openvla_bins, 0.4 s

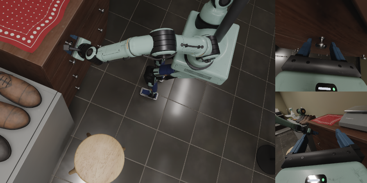R 15 -531 985, -88 41 -25, -45 -88 17, 94. L -324 -231 1052, -67 -37 65, 40 -91 -11, 62. Camera 1789, 19 -32 -93

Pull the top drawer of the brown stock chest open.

128 128 128 128 128 128 255 128 128 129 128 128 128 168
